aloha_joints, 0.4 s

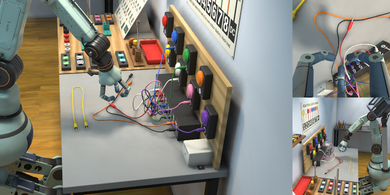R joints 14 -1 130 34 26 -65, 397 -45 109, 32 12 -94, 86 37 35, 30, tips 0 -23 133, 20 11 133, -19 11 132. Torso joints 105. Base. Camera 202 -1495 988, 18 84 -52, 98 -19 4
[0.237, -0.021, 2.269, 0.589, 0.449, -1.136, 0.21, 0.000, -0.023, 0.133, 0.020, 0.011, 0.133, -0.019, 0.011, 0.132, 0.105, 0.000, 0.000, 0.000]

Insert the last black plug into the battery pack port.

[-0.081, 0.006, 2.175, 0.251, 0.531, -0.780, 0.21, 0.000, -0.023, 0.133, 0.020, 0.011, 0.133, -0.019, 0.011, 0.133, 0.105, 0.000, 0.000, 0.000]
